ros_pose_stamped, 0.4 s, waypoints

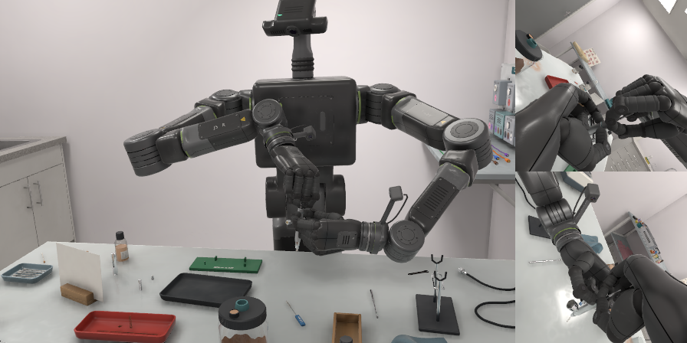R 443 -31 183, 22 -6 -97, 80 59 14, 0, tips 16 39 105, 20 49 107, 6 45 62, -10 43 56, -22 42 51. L 438 -42 175, -66 -73 17, -75 67 -1, 0, tips 16 -36 106, 19 -56 108, 7 -45 62, -11 -43 55, -23 -42 51. Base. Camera 1377 -72 502, -97 -5 -24, -4 100 -4
right_pose: {position: {x: 0.4435, y: -0.0309, z: 0.1828}, orientation: {x: 0.455, y: 0.883, z: 0.023, w: 0.112}}
right_gripper: {position: 0.0000}
right_thumb: {thumb_x: 0.0160, thumb_y: 0.0392, thumb_z: 0.1052}
right_index: {index_x: 0.0196, index_y: 0.0486, index_z: 0.1073}
right_middle: {middle_x: 0.0065, middle_y: 0.0452, middle_z: 0.0620}
right_ring: {ring_x: -0.0105, ring_y: 0.0432, ring_z: 0.0558}
right_little: {little_x: -0.0221, little_y: 0.0416, little_z: 0.0512}
left_pose: {position: {x: 0.4383, y: -0.0421, z: 0.1748}, orientation: {x: 0.259, y: -0.591, z: 0.316, w: 0.695}}
left_gripper: {position: 0.0000}
left_thumb: {thumb_x: 0.0164, thumb_y: -0.0359, thumb_z: 0.1057}
left_index: {index_x: 0.0190, index_y: -0.0556, index_z: 0.1081}
left_middle: {middle_x: 0.0066, middle_y: -0.0454, middle_z: 0.0624}
left_ring: {ring_x: -0.0106, ring_y: -0.0433, ring_z: 0.0553}
left_little: {little_x: -0.0225, little_y: -0.0424, little_z: 0.0509}
base: {forward: 0.0000, left: 0.0000, turn_left: 0.000}

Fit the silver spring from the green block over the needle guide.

right_pose: {position: {x: 0.4457, y: -0.0336, z: 0.1784}, orientation: {x: 0.457, y: 0.882, z: 0.021, w: 0.115}}
right_thumb: {thumb_x: 0.0183, thumb_y: 0.0468, thumb_z: 0.1018}
right_index: {index_x: 0.0209, index_y: 0.0429, index_z: 0.1031}
right_middle: {middle_x: 0.0066, middle_y: 0.0449, middle_z: 0.0624}
right_ring: {ring_x: -0.0102, ring_y: 0.0430, ring_z: 0.0559}
right_little: {little_x: -0.0215, little_y: 0.0419, little_z: 0.0518}
left_pose: {position: {x: 0.4365, y: -0.0415, z: 0.1762}, orientation: {x: 0.259, y: -0.591, z: 0.316, w: 0.695}}
left_thumb: {thumb_x: 0.0206, thumb_y: -0.0545, thumb_z: 0.0957}
left_index: {index_x: 0.0239, index_y: -0.0349, index_z: 0.0898}
left_middle: {middle_x: 0.0066, middle_y: -0.0454, middle_z: 0.0619}
left_ring: {ring_x: -0.0108, ring_y: -0.0435, ring_z: 0.0549}
left_little: {little_x: -0.0216, little_y: -0.0421, little_z: 0.0502}
